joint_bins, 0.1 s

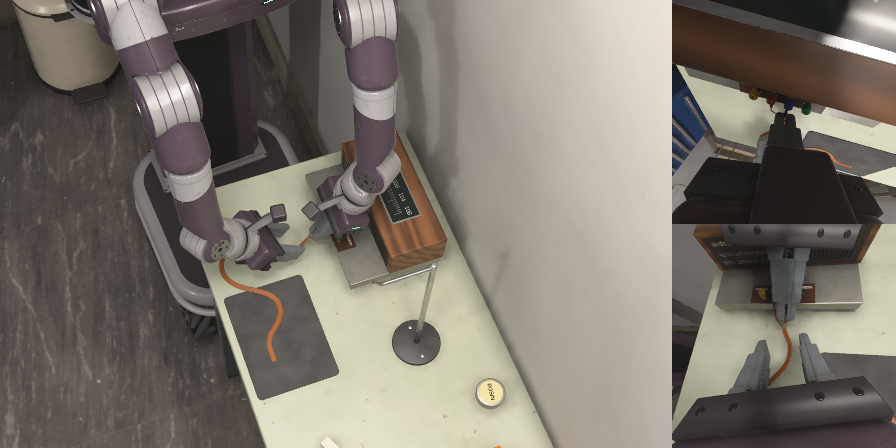R joints -1 74 23 70 69 46 20, 442 -32 45, -11 67 -73, 99 14 -1, 40. L joints -11 68 22 72 48 31 55, 445 28 44, -15 -36 -92, 99 -6 -13, 3. Torso joints 850. Camera 1291 -375 1782, -43 22 -88, 41 91 3

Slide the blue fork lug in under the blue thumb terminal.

128 128 128 128 128 128 128 110 128 128 128 128 128 128 128 0 128
